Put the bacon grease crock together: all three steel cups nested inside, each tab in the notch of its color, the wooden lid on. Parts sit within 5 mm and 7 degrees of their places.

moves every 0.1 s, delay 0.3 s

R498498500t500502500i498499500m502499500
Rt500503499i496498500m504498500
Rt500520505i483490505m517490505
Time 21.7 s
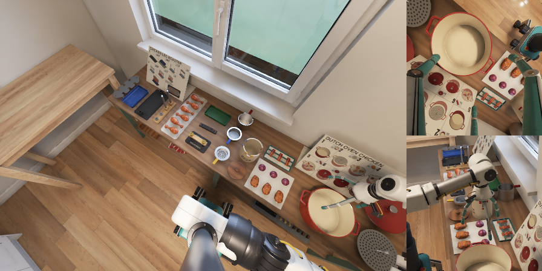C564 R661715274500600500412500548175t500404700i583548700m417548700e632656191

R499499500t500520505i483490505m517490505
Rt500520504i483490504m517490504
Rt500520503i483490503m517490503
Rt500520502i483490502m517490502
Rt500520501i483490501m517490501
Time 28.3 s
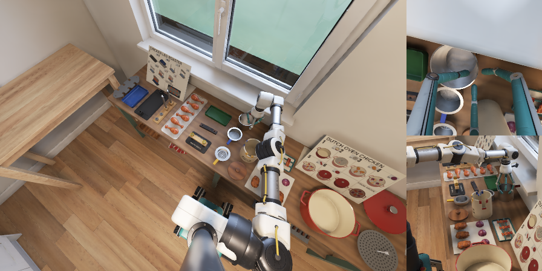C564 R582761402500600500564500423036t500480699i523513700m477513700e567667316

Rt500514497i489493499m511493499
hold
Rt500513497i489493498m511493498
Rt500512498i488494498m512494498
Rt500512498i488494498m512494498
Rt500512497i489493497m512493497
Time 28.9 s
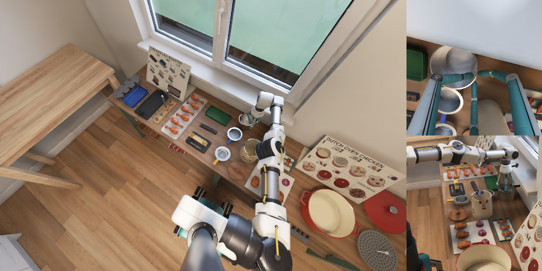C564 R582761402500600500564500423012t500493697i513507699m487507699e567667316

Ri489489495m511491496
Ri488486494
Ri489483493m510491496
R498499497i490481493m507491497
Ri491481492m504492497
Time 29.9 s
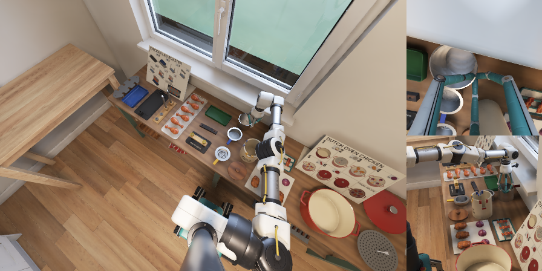C564 R583761402500600500564500423000t500495698i505504698m494506699e567667316

R486499489500533500500
R481499490500538501500
R479499493500541501500
R480499496500542501500
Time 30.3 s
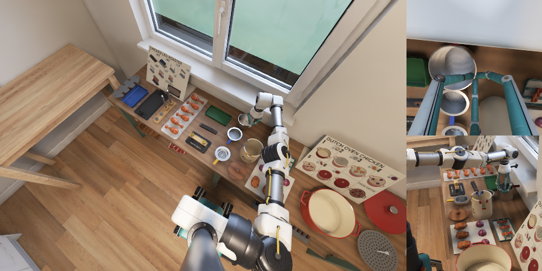C564 R580761401500600500547500412000t500495698i505503698m494506698e575672312

R480499498500542500500
R480499501500542500500
R480499503500542500500
R481499506500541501500
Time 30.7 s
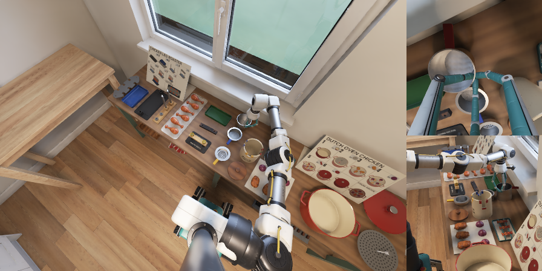C564 R574761399500600501500501400000t500494698i506502698m495506698e579676309

R483499508500541500500
R485499510500541500500
R485499511500540500500
R488499510500534500500
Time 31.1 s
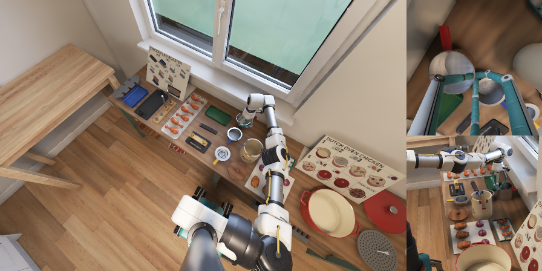C564 R568761401500600501452500412001t500494698i506502698m496507698e576677311

R491499507500526500500
R495499503500515500500
hold
hold
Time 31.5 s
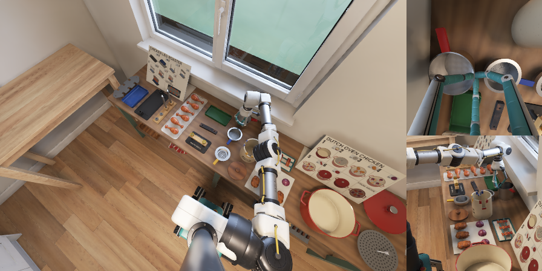C564 R563761405500600500418500442001t500494698i506501698m496507698e565672315

R499499497
hold
Rt500492500i508505500m492505500
Rm494504498
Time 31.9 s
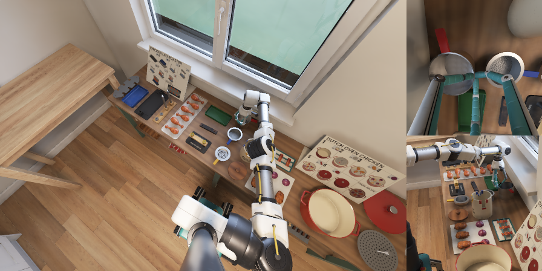C564 R563761406499600501413500450001t500494698i506501698m496507698e558667318

Rt500493498i506504498m493504498
Rt500490500i509506500m491504499
Rt500487502i512508502m486505502
Rt500484503i514510503m489502503
Rt500486501i514509502
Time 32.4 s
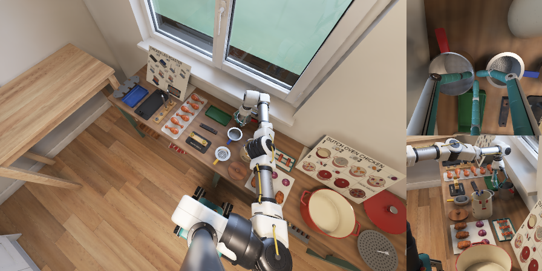C564 R563761405500600500413500450015t500487698i513505697m490511696e558667317

Rt500488500i513508501
Rt500488500i510506500
Rt500491500i506504500
Rt500494500
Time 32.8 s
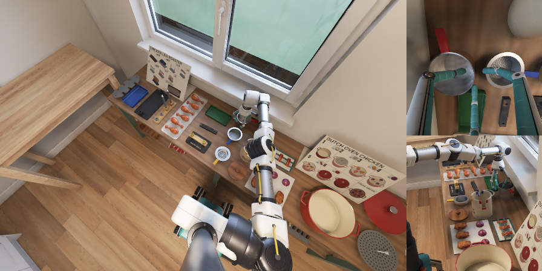C564 R563761405500600500413500450048t500469700i528516699m477514699e558667317

hold
hold
hold
hold
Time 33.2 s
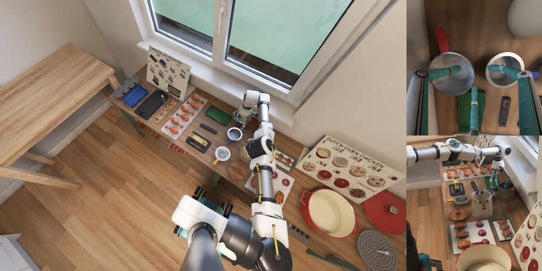C564 R563761405500600500413500450064t500456700i538522700m477514699e558667318

R499488497e515504497
R499478497
R501474497500495498500
R504478496499489497500
R506484496498480495500
R509489495498472494500
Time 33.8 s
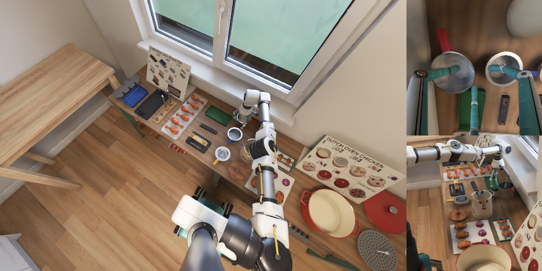C564 R563758405500600500413500450065t500455700i538522700m477514699e563668316

R512494494498467493500
R514496494498465492500
R515497494499465492500
R514497494500464492500
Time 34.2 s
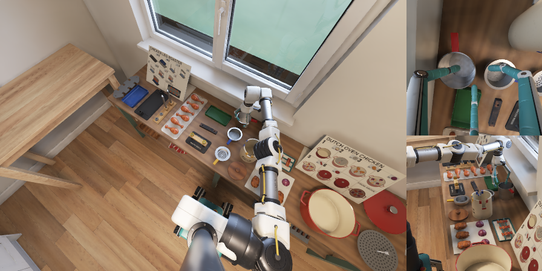C564 R566752405505600499426503433065t500455700i538522700m477514699e566667316

R516498494501464492500
R516498494502464492500
R516498494503464493500
R515498494503464494500
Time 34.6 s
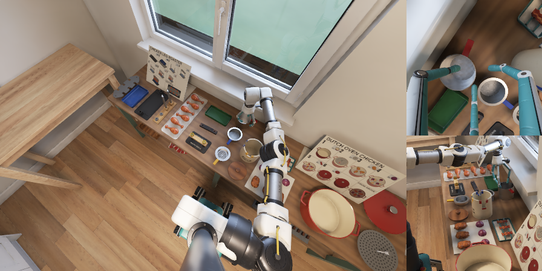C564 R572751404514599502461508408065t500455700i538522700m477514699e574670313

R515498493504464494500
R514498494504463495500
R514498494505463496500
R514499495505465496500e531510475
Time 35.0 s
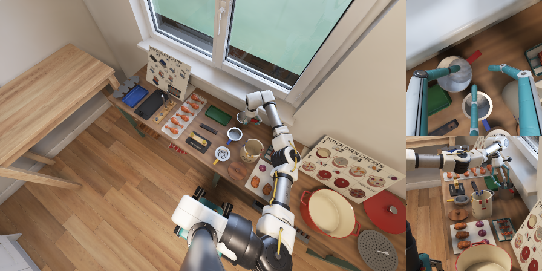C564 R578751403520597513504512401065t500455700i538522700m477514699e587673307

R511501496504471497500
R508503498503478498500
R504502499502487499500
R501501500501494500500
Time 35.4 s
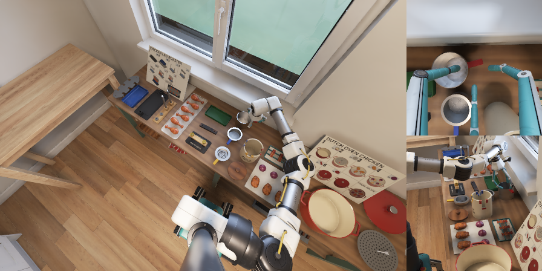C564 R583751402517595527547516413065t500455700i538522700m477514699e600676298

hold
hold
hold
R500506502
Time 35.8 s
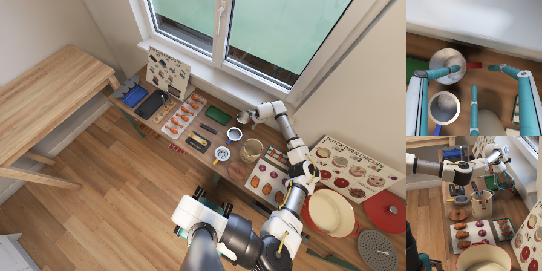C564 R585752402512594532564517425065t500455700i538522700m477514699e604678294

R501514504
R502520506
R501520507
R501517506
